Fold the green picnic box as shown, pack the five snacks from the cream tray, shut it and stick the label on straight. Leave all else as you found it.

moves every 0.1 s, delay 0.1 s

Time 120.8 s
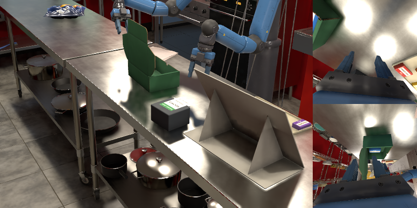C527 R456662781521569431588517543043e519643834 L547688685477596484589515457062e616663737

L557510468
L555510469500500497500
L555510469501499495500
L555510468502499492500
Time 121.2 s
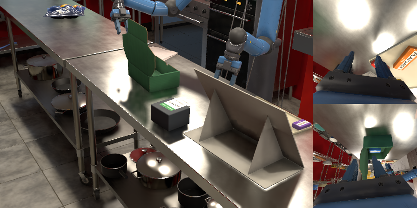C527 R455663781521569431589517543043e519643834 L572693671475595483589515457062e630666742

L557510468504500490500
L556509468505500487500
L552509470505500486500
L532505481503500490500
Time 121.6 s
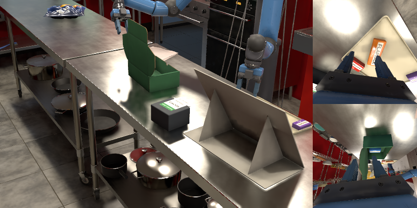C527 R455663781521569431588517543043e519643834 L596697658490599489591504458062e630665736

L511502493
hold
L500499501
L500500501501500499500
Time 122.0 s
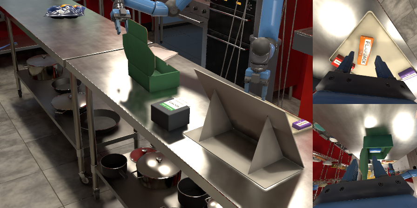C527 R455663781521569431589517543043e519643833 L602698655496599490591499458062e629664732

L500509500503500499500
L500517499505500498500
L500521500506500498500
L499520501506500498500
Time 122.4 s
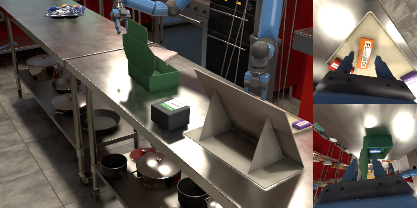C527 R455663781521569431589517543043e519643834 L602703655499600496591500458062e629664731

L500512501504500499500
hold
hold
L500499500500500500470
